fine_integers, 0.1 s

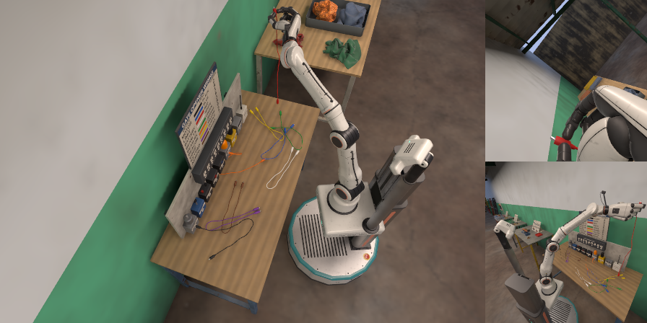R 399 -655 804, 60 -80 -3, -80 -60 0, 0, tips 25 51 155, 28 79 157, 9 64 89, -14 61 79, -31 59 72. Base. Camera 560 721 1819, 2 -50 -87, -100 5 -5
39874,-65458,80363,16966,-8466,16461,0,2540,5139,15501,2756,7885,15655,945,6445,8921,-1416,6097,7914,-3110,5916,7214,0,0,0

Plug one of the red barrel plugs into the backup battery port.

40787,-67141,80488,16709,-8404,16616,35,2649,6151,15090,2865,6709,14937,949,6381,8887,-1438,6140,7876,-3042,5896,7266,0,5,-1
